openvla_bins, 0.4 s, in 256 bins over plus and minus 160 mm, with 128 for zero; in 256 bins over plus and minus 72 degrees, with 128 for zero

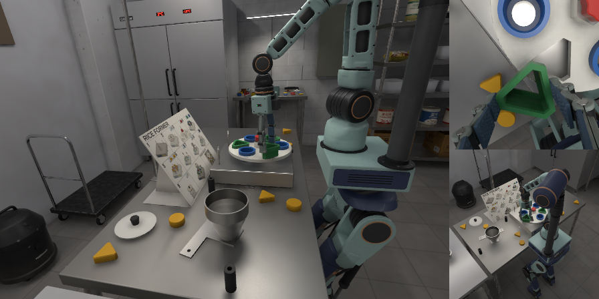R 158 -21 868, 12 94 33, 54 -34 77, 70. Base. Camera 502, -6 -92 -38

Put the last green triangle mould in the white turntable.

138 113 163 129 142 134 111 128 128 128
